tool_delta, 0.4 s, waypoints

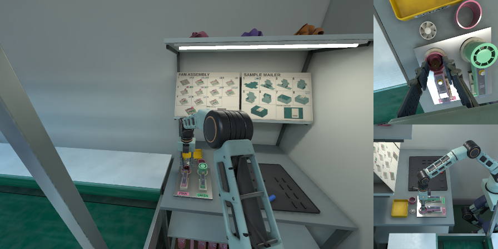R -1 541 587, -1 100 0, 99 1 -11, 36. Camera 604, 0 42 91, 100 0 0

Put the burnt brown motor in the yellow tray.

R500500504500500500474
